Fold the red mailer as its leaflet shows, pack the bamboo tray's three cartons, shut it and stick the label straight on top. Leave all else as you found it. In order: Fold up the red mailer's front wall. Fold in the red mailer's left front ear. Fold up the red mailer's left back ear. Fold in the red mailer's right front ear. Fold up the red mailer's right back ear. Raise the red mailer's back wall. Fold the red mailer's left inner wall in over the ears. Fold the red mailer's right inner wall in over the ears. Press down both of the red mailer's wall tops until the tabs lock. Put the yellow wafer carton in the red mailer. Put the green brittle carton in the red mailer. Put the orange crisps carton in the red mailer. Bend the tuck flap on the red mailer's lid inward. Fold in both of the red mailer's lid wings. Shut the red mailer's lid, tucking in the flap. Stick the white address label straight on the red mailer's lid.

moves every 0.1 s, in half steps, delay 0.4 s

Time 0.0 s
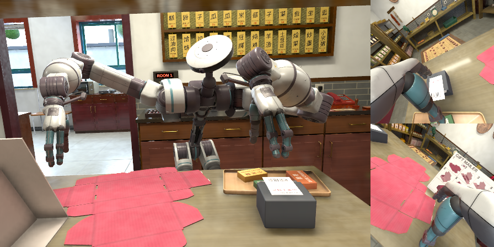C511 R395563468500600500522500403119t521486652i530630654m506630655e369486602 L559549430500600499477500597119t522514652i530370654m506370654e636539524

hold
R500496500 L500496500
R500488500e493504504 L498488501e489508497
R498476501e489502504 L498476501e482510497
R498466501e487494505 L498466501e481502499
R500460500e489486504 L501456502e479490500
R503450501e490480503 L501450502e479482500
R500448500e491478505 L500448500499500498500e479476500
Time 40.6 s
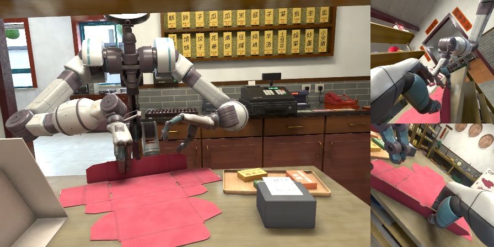C511 R446583482503599490532490406000t519546653i525563655m505565653e325550537 L490563497437571468563571532060t522483653i530402655m506402654e570557627

R483500492500512500500 L492500480500508500500
R481502492500512500500 L489502475500510500500
R485502493500512500500e496498499 L489502473500512500500
R491502496 L490500471500512500500
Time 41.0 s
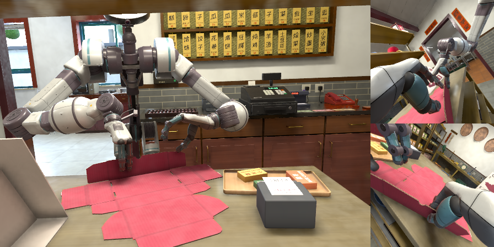C511 R446581481504599490537490408000t522546653i533563655m505565653e322548537 L489563497436571469564571530060t522483653i530402655m506402654e570557626

R494504499500504500500 L492500478500510500500
R498510500
R500518500m501492496
R500522502
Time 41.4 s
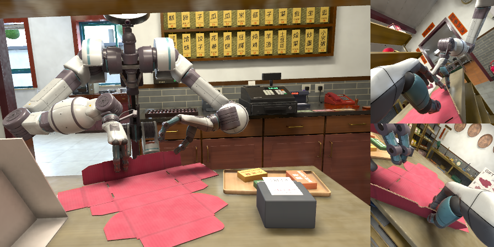C511 R442581479503599490529489405000t522546653i533562654m505567654e322548537 L487563492434570474566571525060t522483653i530402655m506402654e567558617

R500524502
R500524500
Ri495483492m501493497
hold
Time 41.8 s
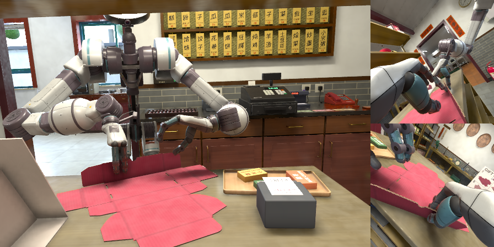C511 R442583479503599489528489405000t522546653i533562654m506567654e321549538 L486563490433570476566571523060t522483653i530402655m506402654e565559612

hold
Ri492486493
L501500496
L502500492
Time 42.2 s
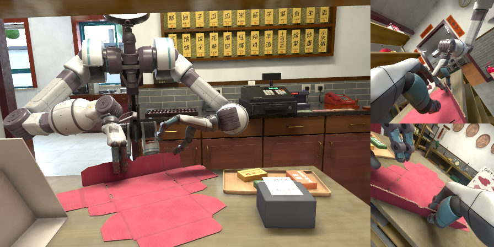C511 R442583479503599489528488405000t522546653i536561654m506566653e321549538 L486563490433570476566571523060t522483653i530402655m506402654e565559613

hold
hold
hold
R503514496502486500500 L502500500
R505506495502472500500 L502500502502498500500
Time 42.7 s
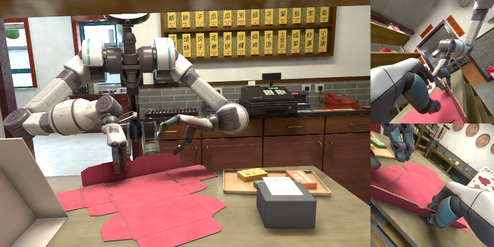C511 R442583479503599489527488405000t521546653i536561654m507566653e321549538 L486563490433570476566571523060t522483653i530402655m506402654e565559612

R505500495502466500500 L500500502
R505494495502468500500i493483493 L499500504500498500500
R503492496500480500500 L500498508500496500500
R502494500500494498500 L500498510500496500500e509492516
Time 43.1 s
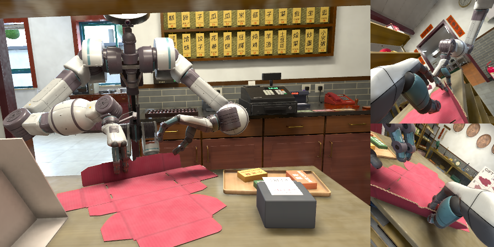C511 R442583479503599489531489406000t521546653i536561654m507566653e320549538 L486563490433570476566571523060t522483653i530402655m506402654e565559612

R501498504500508498500 L498498512500496500500
R500500502500518500500 L498498512500496500500
R498502502502526500500e521516496 L498502510500496500500
R500500502500532500500 L498500510500496500500
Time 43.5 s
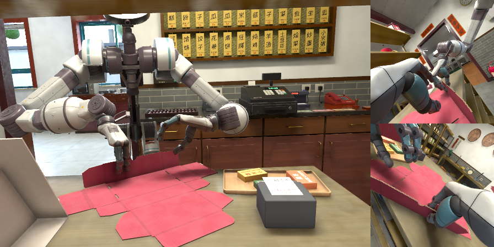C511 R443582478505599491549490413000t523545653i538562655m507564653e316544537 L487562490434571475566571525060t522483653i530402655m506402654e566558614

R500500502500534500500 L498498510500496500500
R498502502500534500500 L500496510500496500500
R498502502500532500500 L498498512500496500500
R498502502502530502500i492487493m500490495e534516493 L498500512500496500500
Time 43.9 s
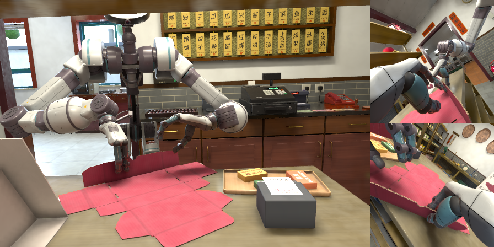C511 R443582479504599491538490408000t523545653i538560654m507566653e319546538 L486562493435571473565571527060t522483653i530402655m506402654e568557618

R500502500502522502500 L498500512500496500500
R500504500500514500500 L500498512500496500500
R500520502 L498498512500496500500
R498528500i497483492 L498498512500496500500
